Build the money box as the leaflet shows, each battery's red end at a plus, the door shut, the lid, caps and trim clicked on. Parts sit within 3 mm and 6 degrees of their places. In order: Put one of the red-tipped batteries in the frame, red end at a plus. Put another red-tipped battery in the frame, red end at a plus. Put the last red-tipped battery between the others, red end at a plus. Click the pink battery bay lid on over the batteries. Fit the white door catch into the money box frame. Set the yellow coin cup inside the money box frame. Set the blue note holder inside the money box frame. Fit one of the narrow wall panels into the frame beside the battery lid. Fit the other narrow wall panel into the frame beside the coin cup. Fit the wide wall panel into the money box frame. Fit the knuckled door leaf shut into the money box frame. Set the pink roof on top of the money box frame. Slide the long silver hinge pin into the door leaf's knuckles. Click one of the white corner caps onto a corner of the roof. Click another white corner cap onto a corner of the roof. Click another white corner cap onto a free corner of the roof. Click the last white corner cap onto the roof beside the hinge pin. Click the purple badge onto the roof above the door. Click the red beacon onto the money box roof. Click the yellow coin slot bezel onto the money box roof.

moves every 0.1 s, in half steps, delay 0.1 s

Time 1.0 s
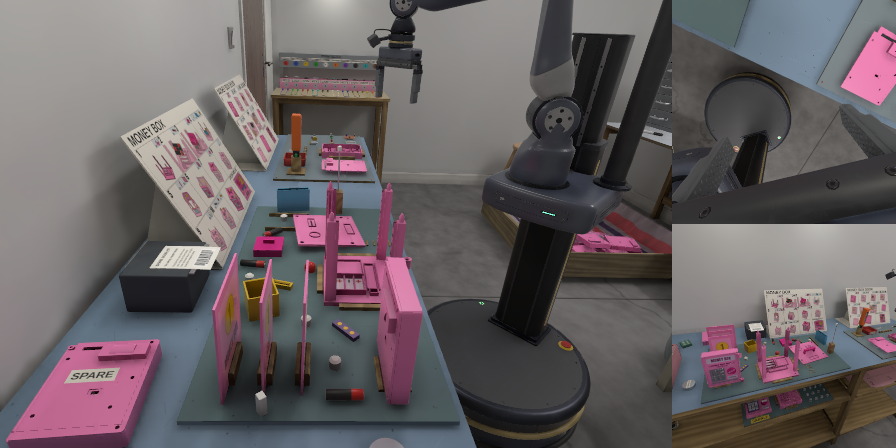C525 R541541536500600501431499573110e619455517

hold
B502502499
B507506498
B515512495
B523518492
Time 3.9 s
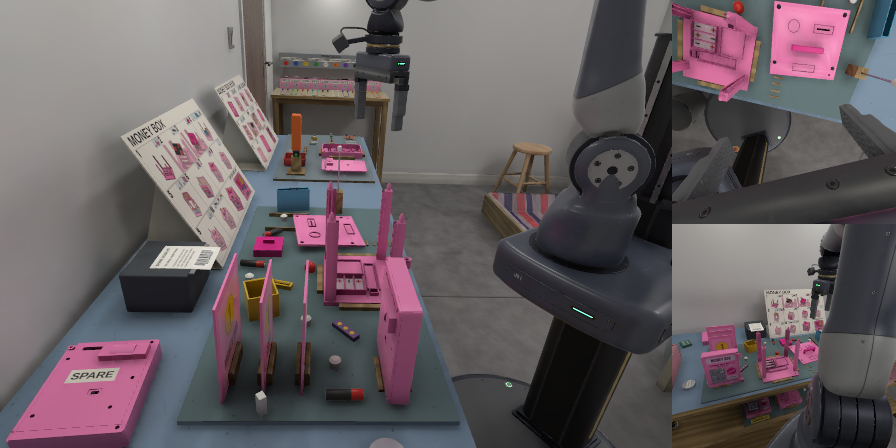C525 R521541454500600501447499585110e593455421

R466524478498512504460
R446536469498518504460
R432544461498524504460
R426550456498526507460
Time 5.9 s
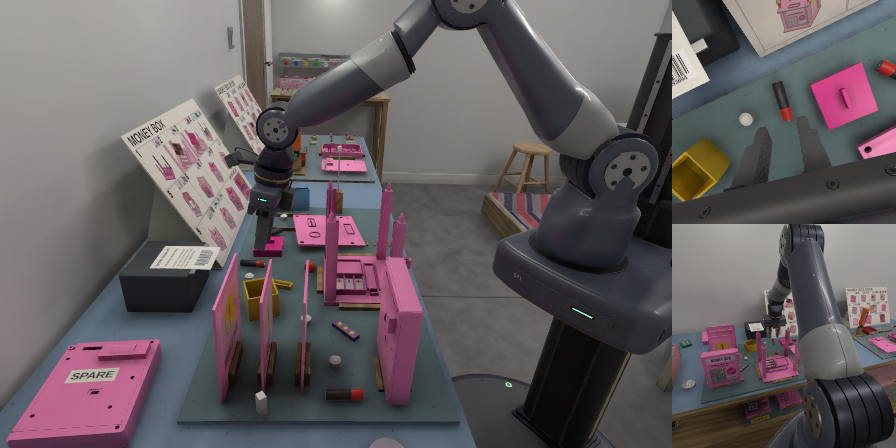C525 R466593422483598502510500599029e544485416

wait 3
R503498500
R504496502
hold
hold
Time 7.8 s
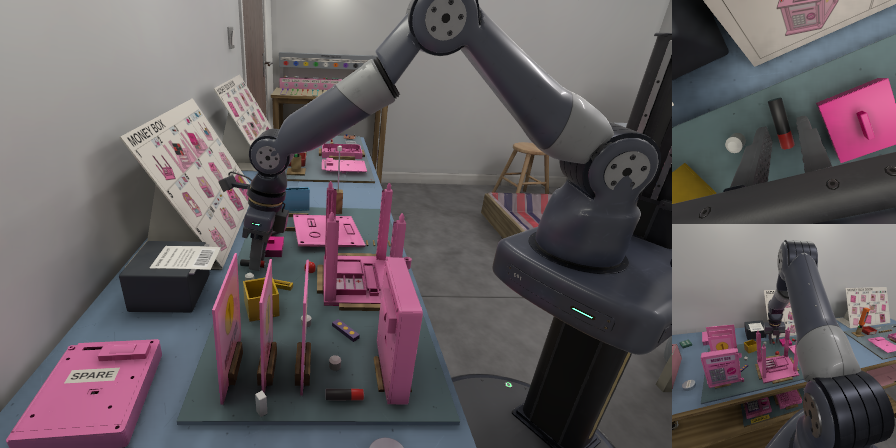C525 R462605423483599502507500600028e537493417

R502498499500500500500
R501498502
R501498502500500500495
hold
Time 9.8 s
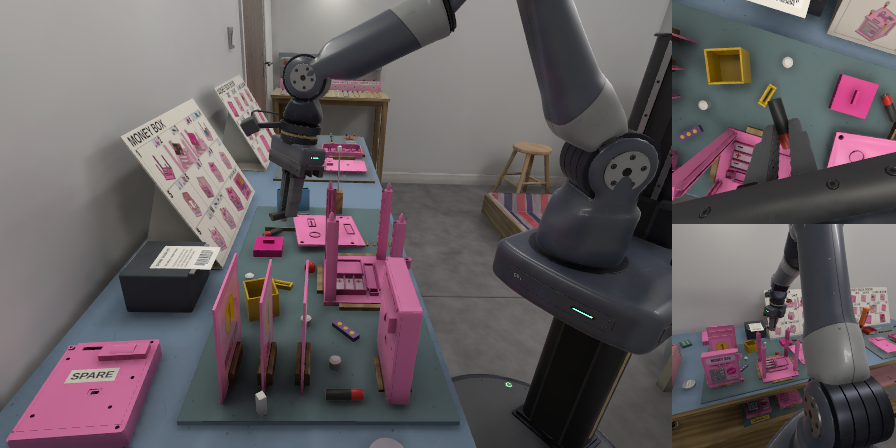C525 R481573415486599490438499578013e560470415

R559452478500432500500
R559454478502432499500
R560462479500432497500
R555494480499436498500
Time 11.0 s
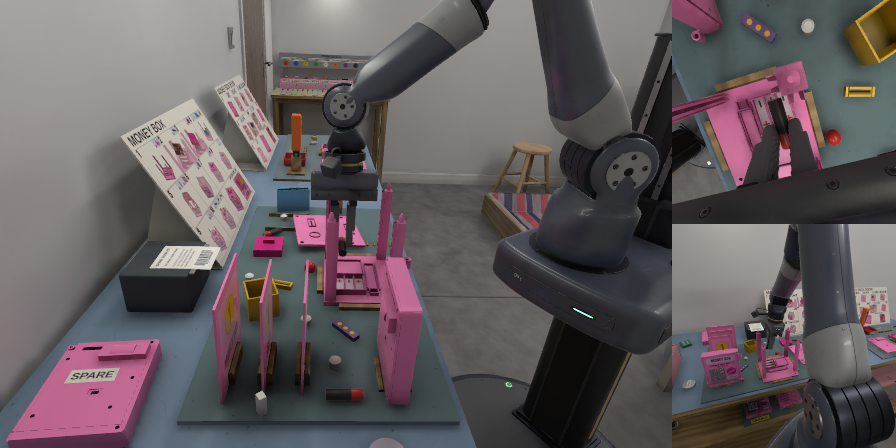C525 R504586407501599484400500497013e562468414

R500552500
R500528500
hold
R503498500
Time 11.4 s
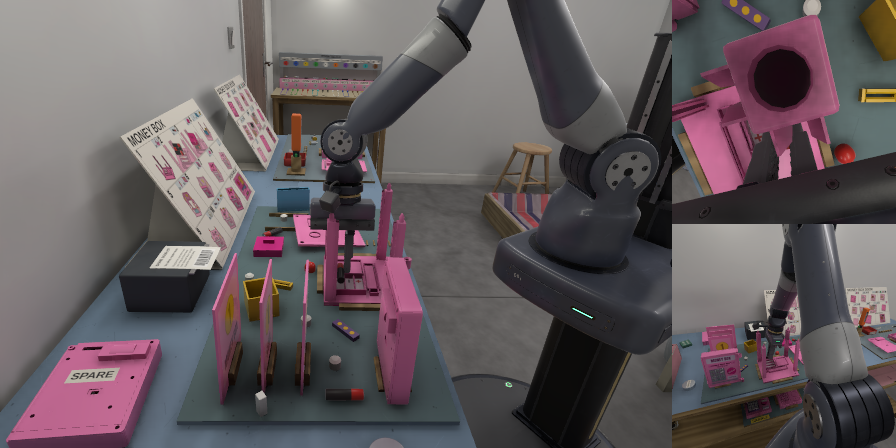C525 R504598407501599483400500497013e555473414

hold
R501500502
R500508500
R500518500
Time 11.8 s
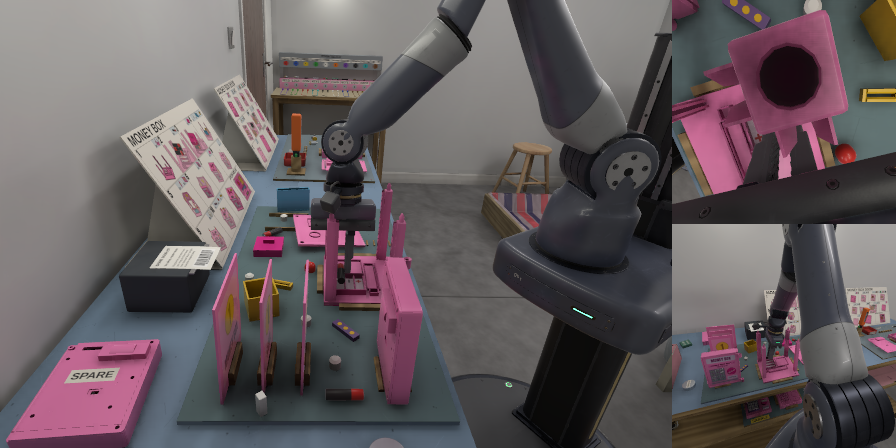C525 R504598407500599484400500497013e555473414

R500520500
R502518499
R503510500
hold
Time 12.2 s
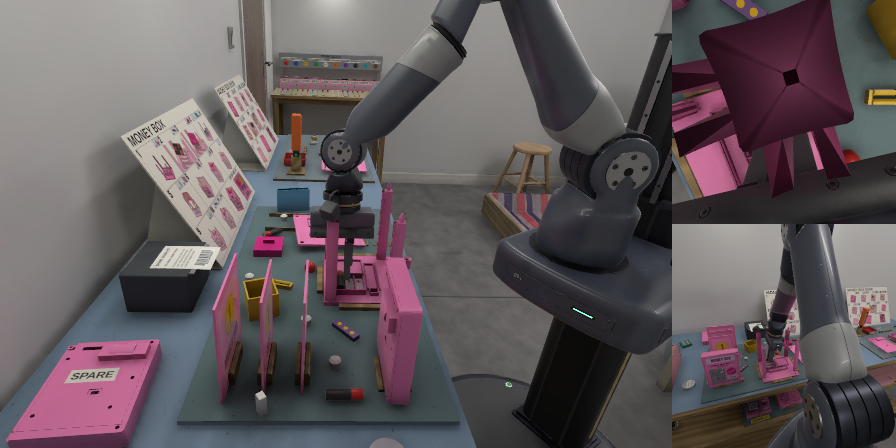C525 R504602407501599483400500497013e552476414

hold
hold
R500500500499502498510
R500500500499502498507
R500500500500500500500
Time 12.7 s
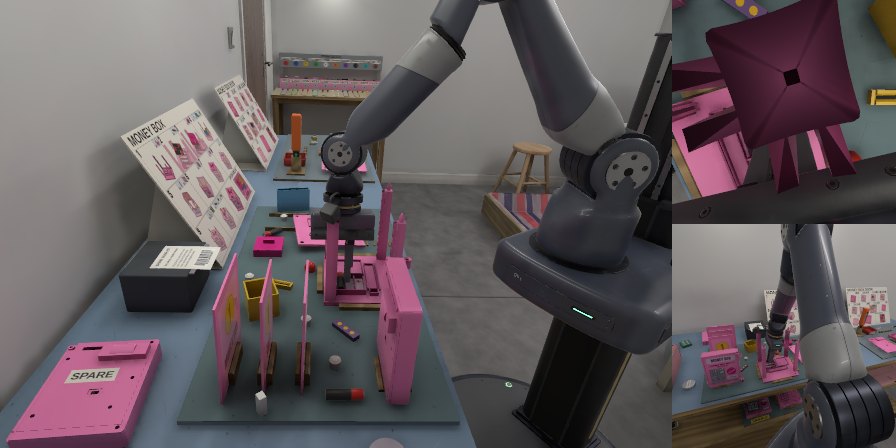C525 R504603407501599483400500498016e552476414

hold
hold
hold
R500474500500500500503
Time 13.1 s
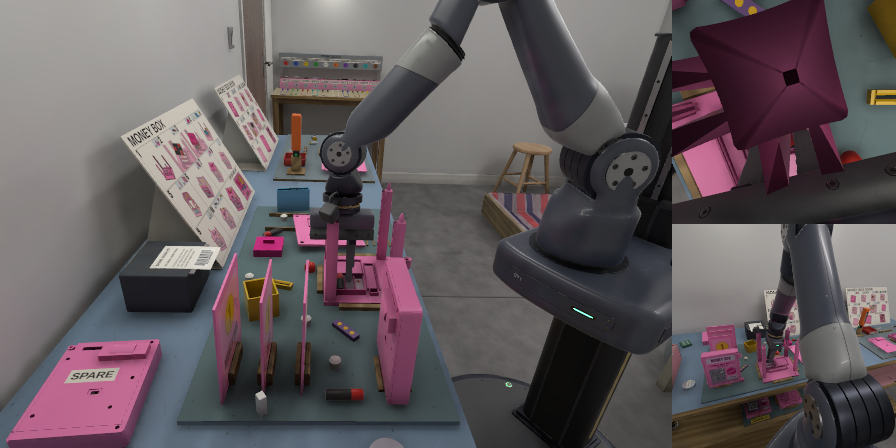C525 R504603407501599483400501498020e552476414

R500444500
R503416500
R503402500
R501394502
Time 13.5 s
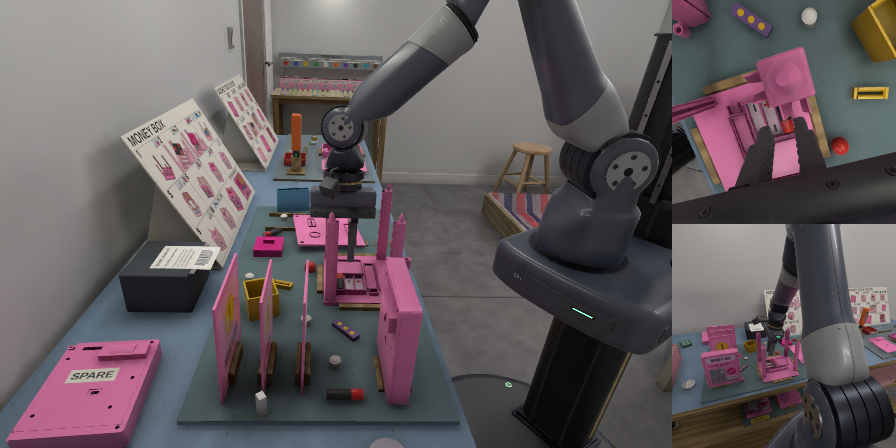C525 R504589407501599483400500498023e559470414

R500396500
R500396497500502500500
R501400489500508500505
R500418464501524502500
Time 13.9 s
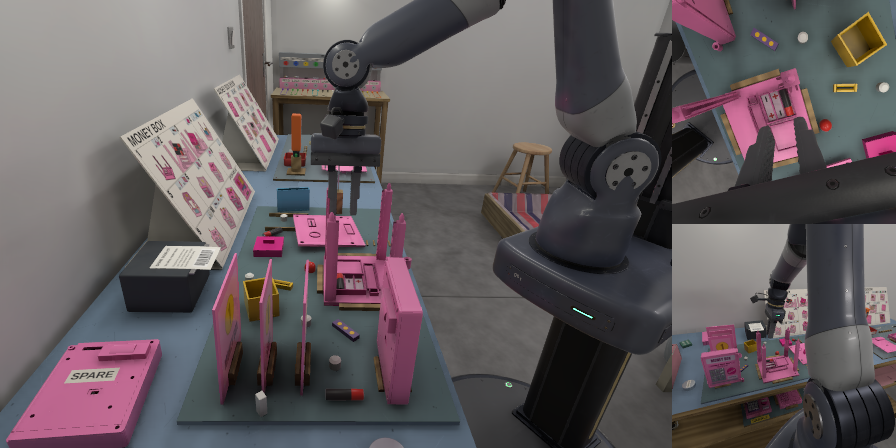C525 R504566406500599484400500500024e572462413

R500446437504544502500
R500484417507558502500
R501518409508564501500
R501536409508566501500
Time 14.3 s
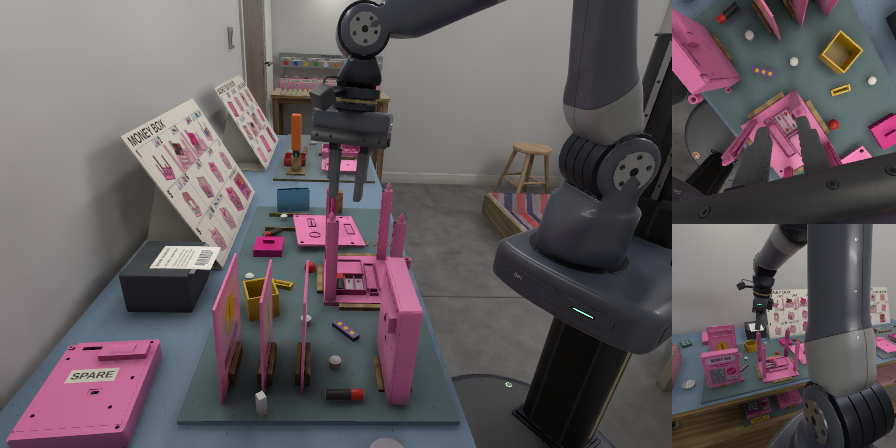C525 R504558392493599489406497534028e581458408

R502538410510566500500
R502540408509568498500
R503538409506568498500
R505538411506568498500
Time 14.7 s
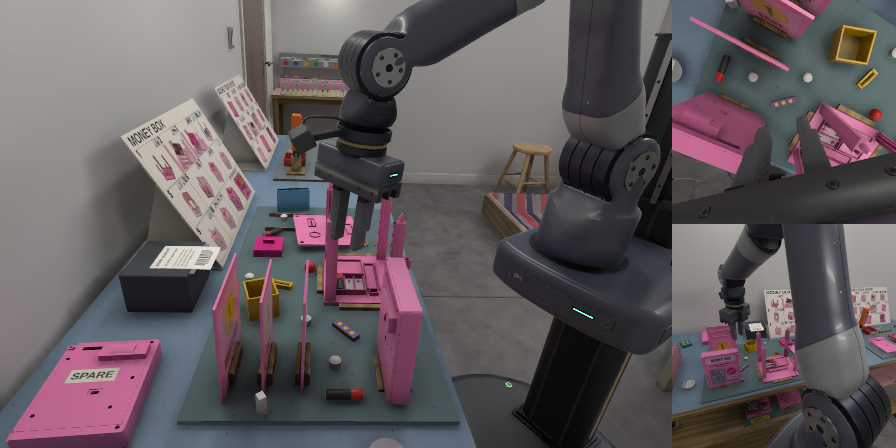C525 R504567371491600501434493575028e576461398

R506540412508566497500
R506546412506564495500
R505552421504560495500
R505564441502546496500
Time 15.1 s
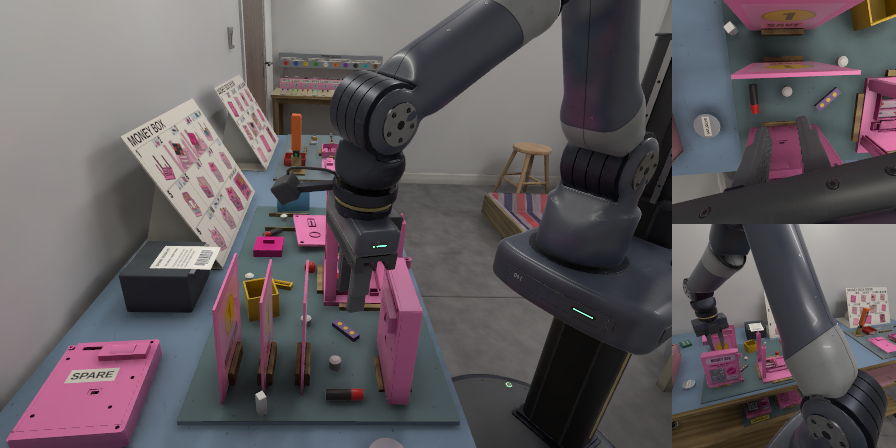C525 R505576352495599510476490597028e568469384

R504574459500530497500
R503568480499516498500
R501550494500506500500
R503526500500502500500
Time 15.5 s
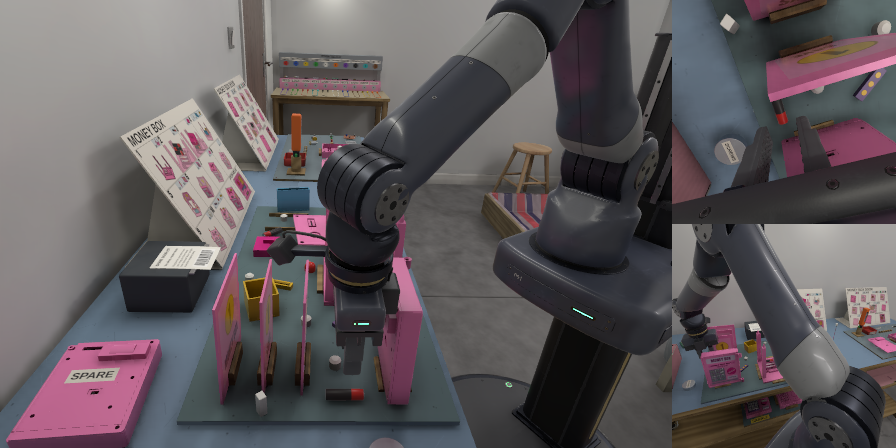C525 R505591344500599511496489599028e560479375

hold
hold
R500498503
R500502503
R500516503
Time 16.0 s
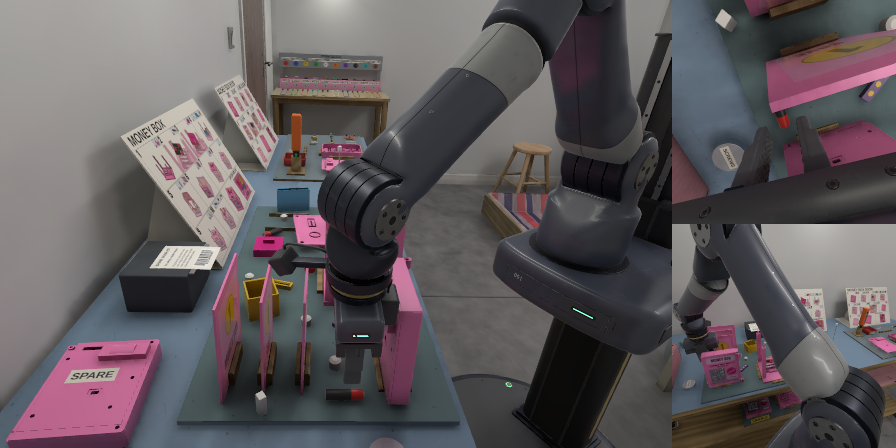C525 R505593344500599511496489599028e559480374

R501530502
R501540502
R501540502500498500500
R500536503
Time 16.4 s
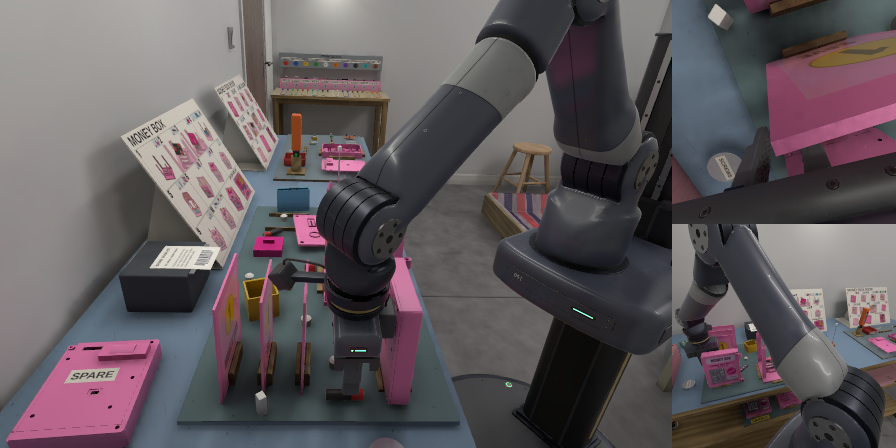C525 R505599344500599511496489599028e557483372

R500526503
R501514502
hold
hold
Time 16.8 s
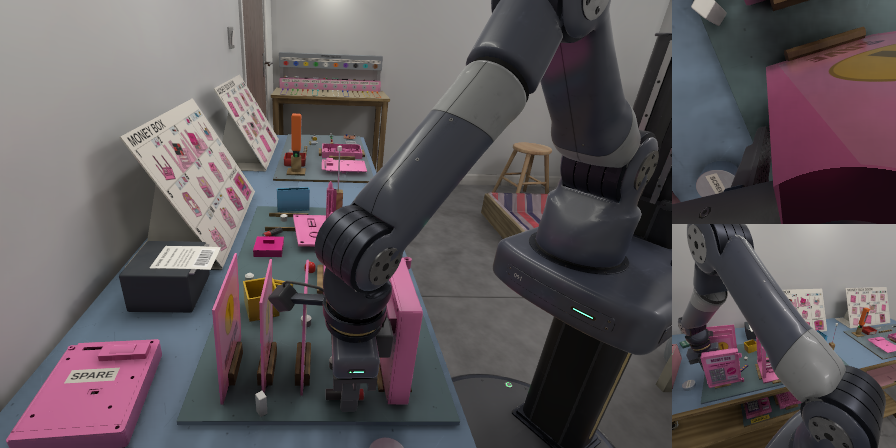C525 R505605344500599511496489599028e555487371

R501498502498500501481
hold
hold
hold
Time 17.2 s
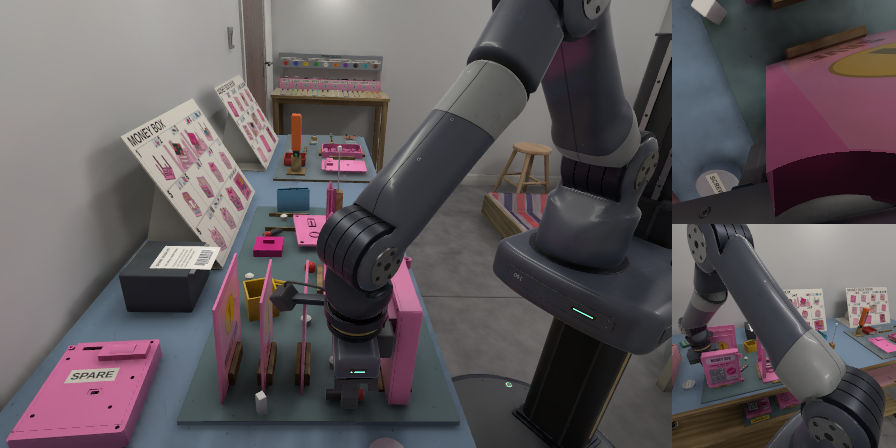C525 R505605344499599511496489599015e555487371

hold
hold
R501500502500500500495
R501500502500500500504
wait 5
R501472502
R501444502
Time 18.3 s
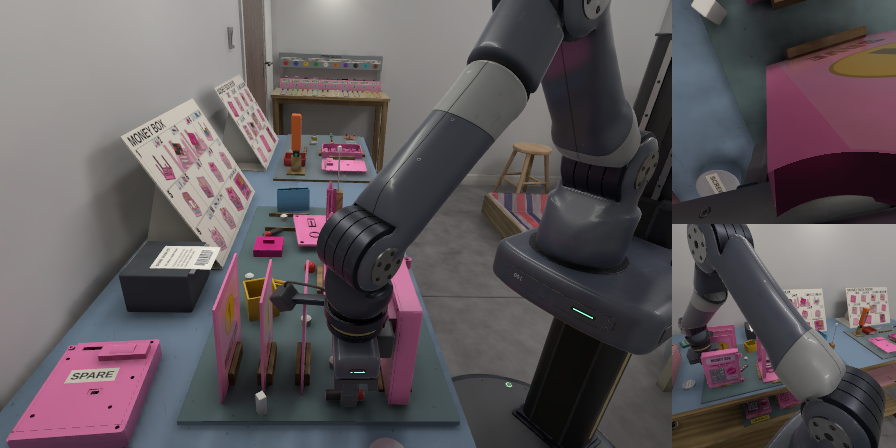C525 R505605344499599511496489599013e555487371

R501416502
R500404503
R501394504
R503396510500496500500
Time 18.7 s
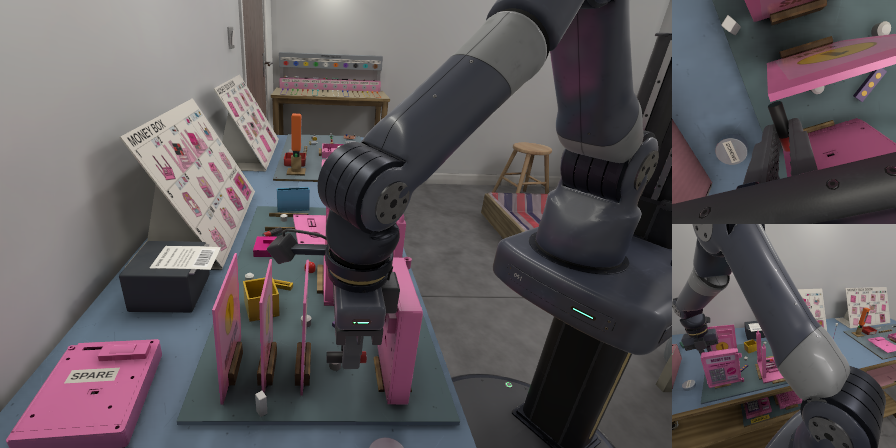C525 R505587344499599511496489599013e561479375

R503404528500480500500
R505420549499464498500
R508448572496450498500
R511482587496440498500
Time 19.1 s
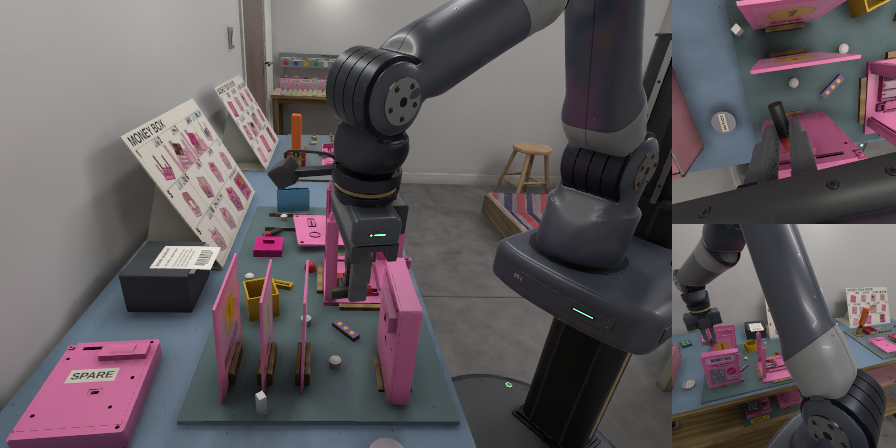C525 R506567352497600509476490597013e569469383

R512504591496436498500
R511510593496434498500
R511512593498434497500
R512512591499434498500
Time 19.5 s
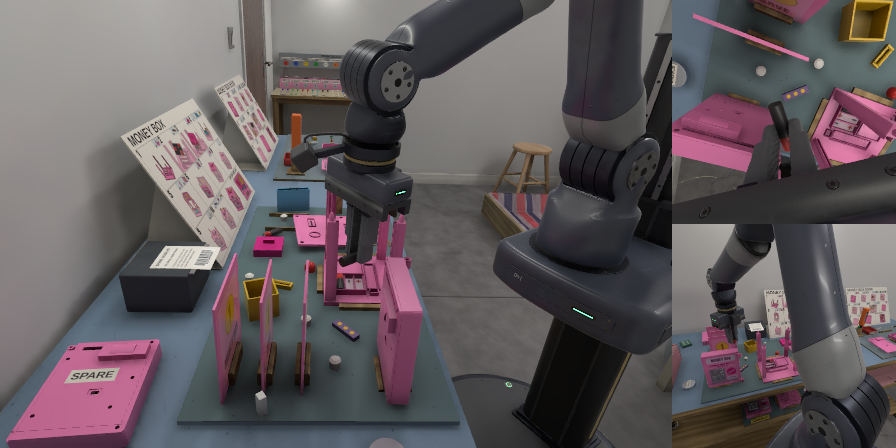C525 R508568371496600504434494575013e575463394

R512514591499432498500
R512514591498432497500
R512522591499434496500
R511532587499438496500
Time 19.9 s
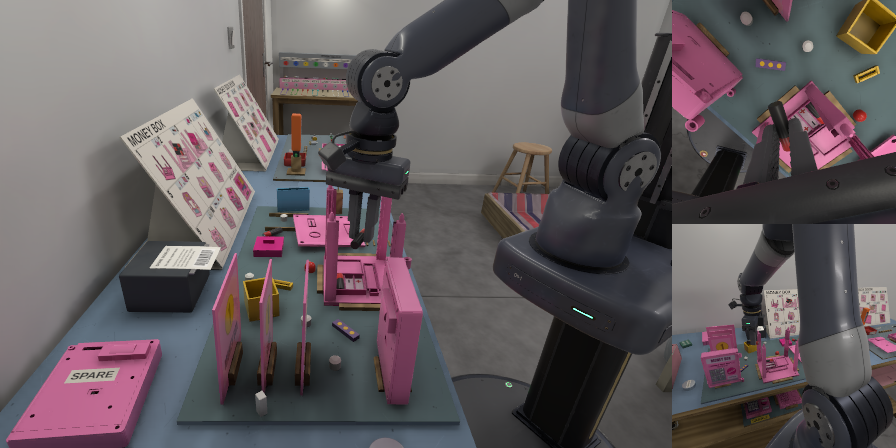C525 R511572391497600501406497533013e577460403

R511552570500450497500
R509570551502462499500
R505580529502476499500
R501582514
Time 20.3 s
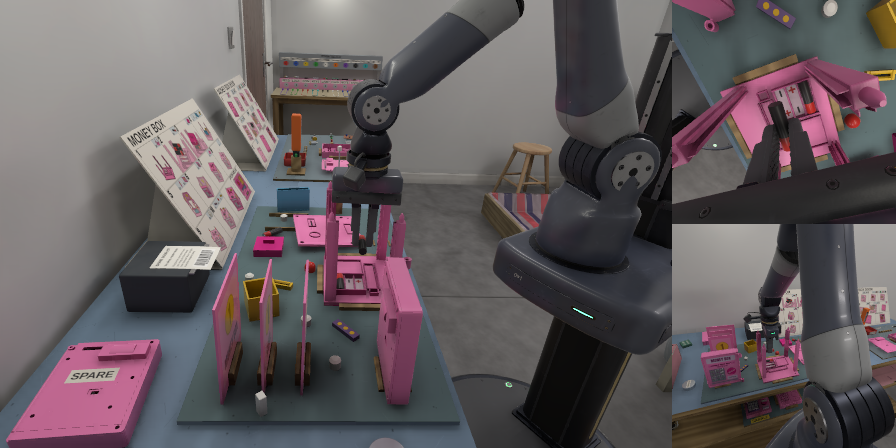C525 R513585405500600500400500500013e571463408

R501568504500498500500
R501550502
R502526499
hold
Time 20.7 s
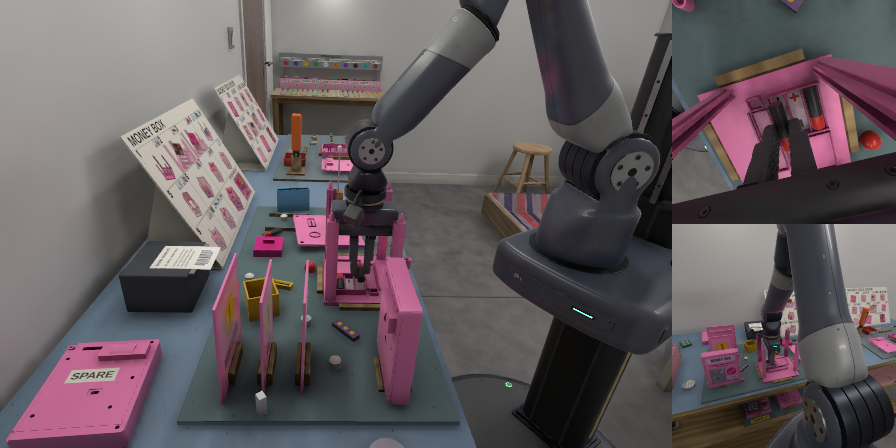C525 R513598406500600500400500497013e560469408

hold
hold
R501510502
R501518502
R500520500
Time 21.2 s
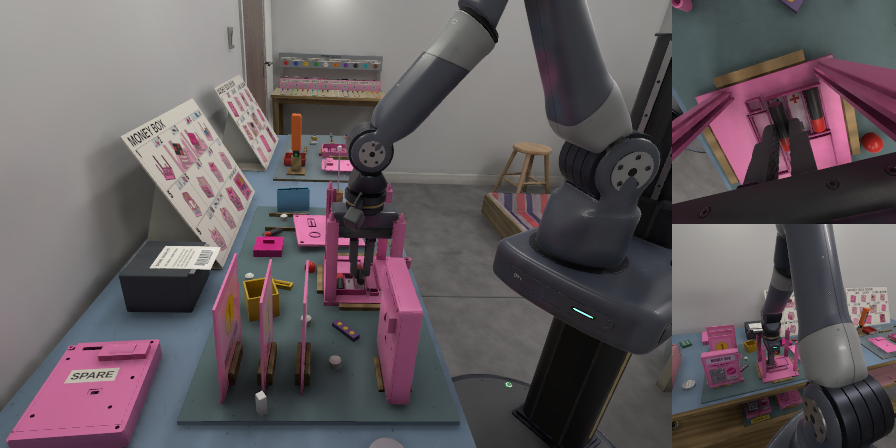C525 R513599406500600500400500497013e559470408

R500518500
R500512500
hold
hold
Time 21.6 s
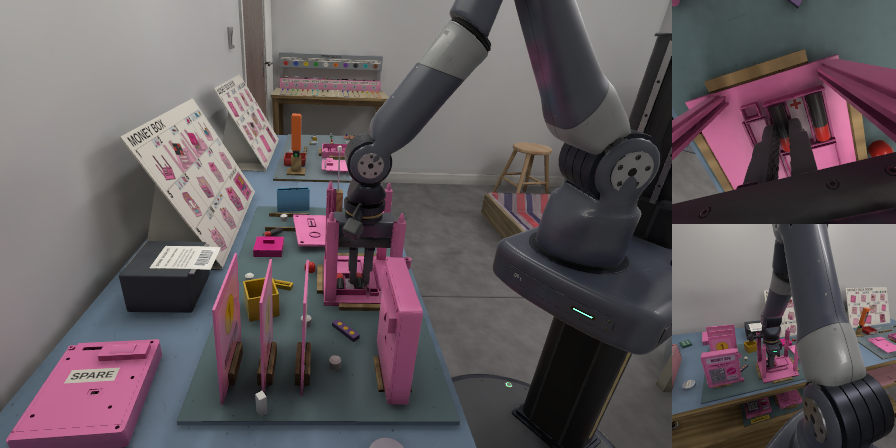C525 R513603406500600500400500497013e556472408

R503500500500500500510
R503500500500500500507
hold
R500500500
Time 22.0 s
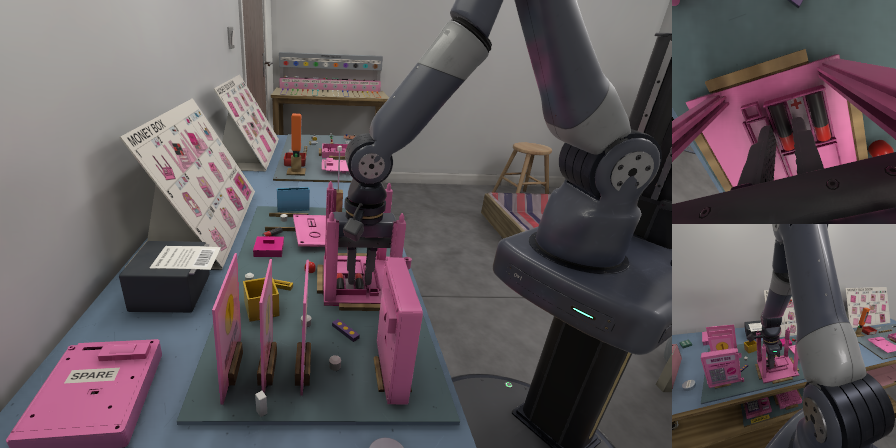C525 R513603406500600500400500497020e556472408

hold
hold
R500474500500500500503
R500444500
R501418502
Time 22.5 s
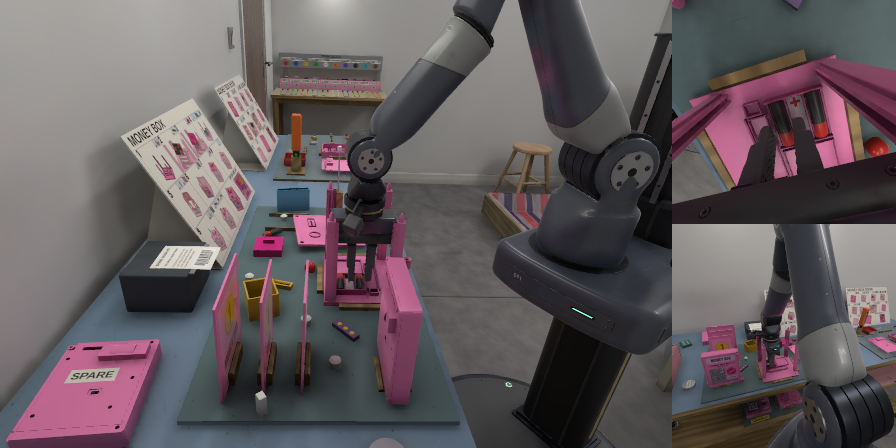C525 R513599406500600500400500497023e558471408

R501402502
R500396500
R500396500
R493400510499504498500
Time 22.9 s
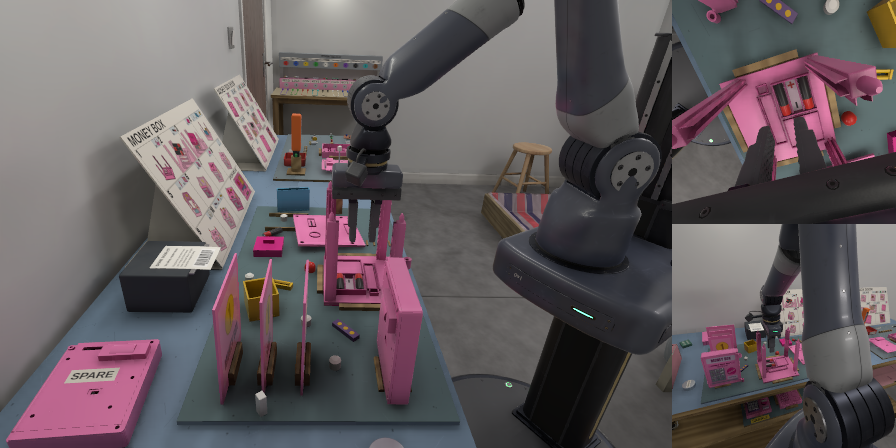C525 R513578406500600501400500497023e572462409

R483406523499510498505
R464426542496518498500
R448452560493526498500
R436480571492532496500
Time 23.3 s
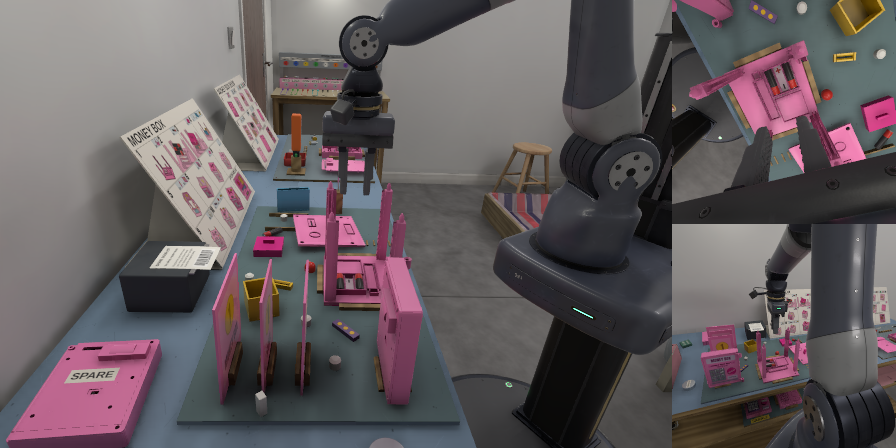C525 R507560413501600498400501508028e580458411

R434500575492534496500
R431508578492536496500
R431510578492536499500
R431510578493536500500
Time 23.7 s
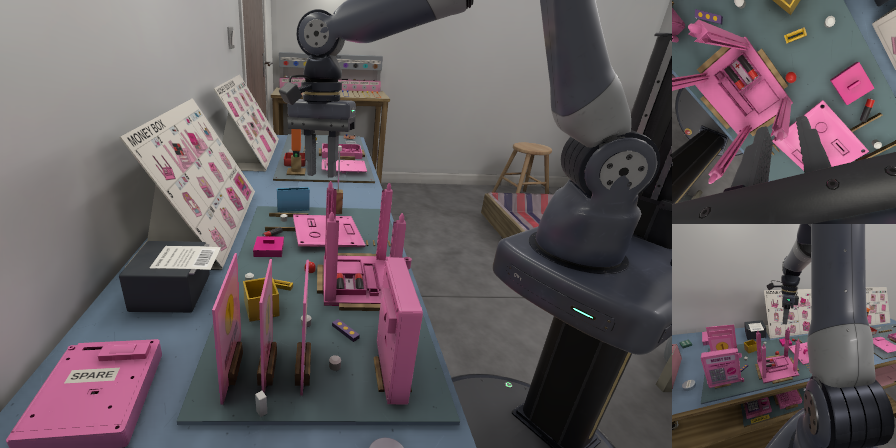C525 R492559429502600491406505533028e568465419

R434508575493534500500
R432510575493534500500
R433516574493534500500
R440532566493530500500
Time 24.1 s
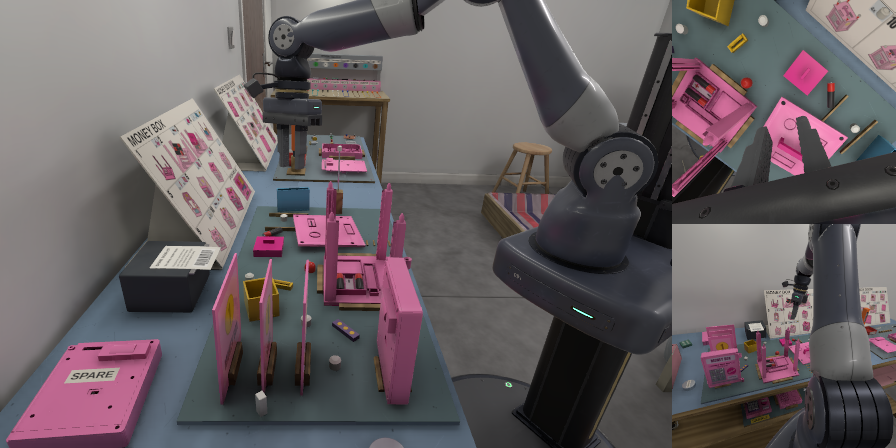C525 R477562446500599485418508557028e555475429

R450550556494526502500
R465568540497518502500
R480576523497510502500
R490582510500506503500
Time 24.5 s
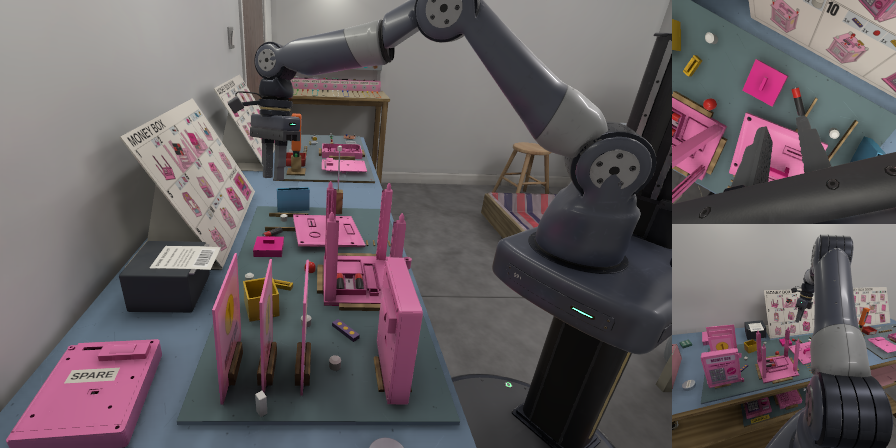C525 R467574457496598481428511569028e545489438

R500580503501502502500
R503568498
R502550499
R502526499
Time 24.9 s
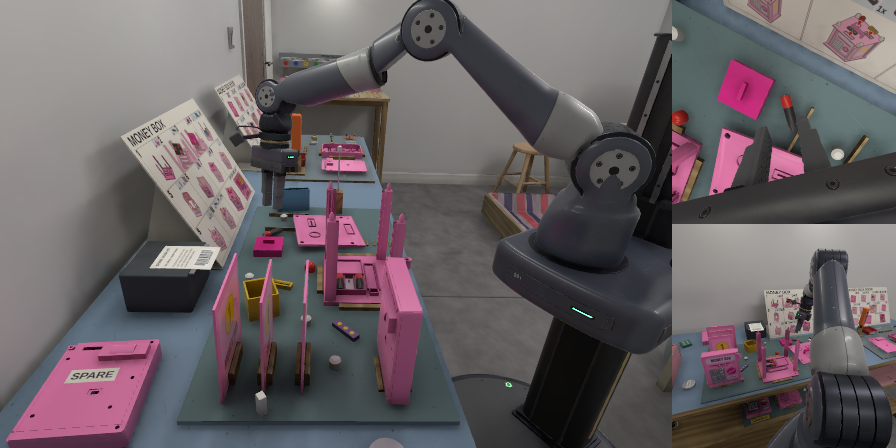C525 R466591458496598481430510570028e540497440

hold
hold
hold
hold
R496514495
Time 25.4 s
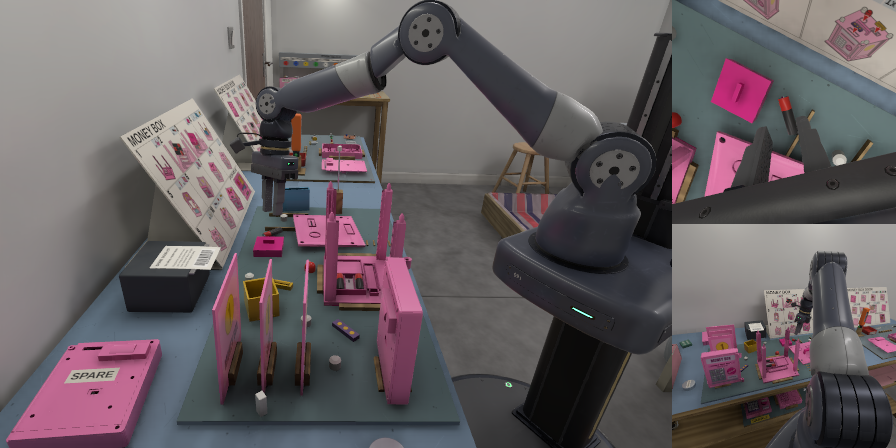C525 R466593458495598481429510570028e539498440

R491532489500502500500
R490542487
R491540489500502500500
R495536494
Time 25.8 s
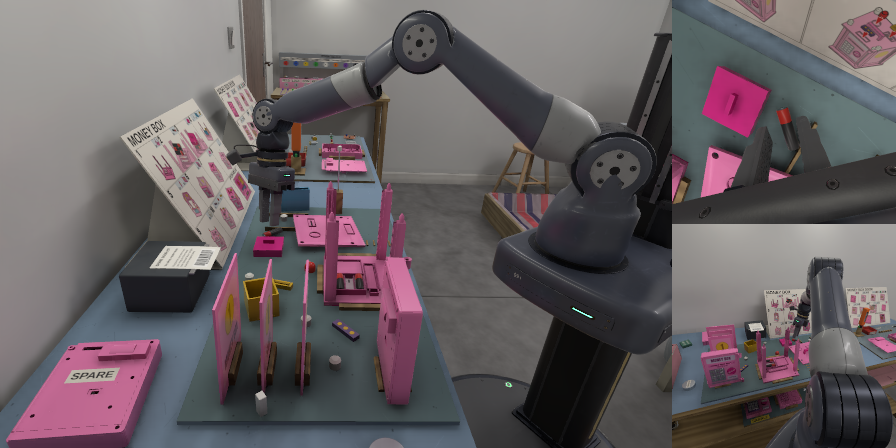C525 R464600456496598481430510571028e537502440

R500530497
R502518499
R502504499
hold
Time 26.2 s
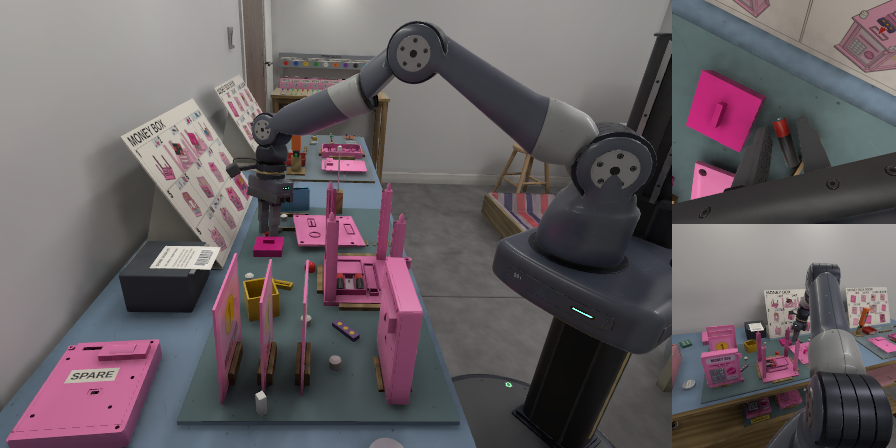C525 R464606455495598481430510571028e535506440

R503496500500500500481
hold
hold
hold
hold
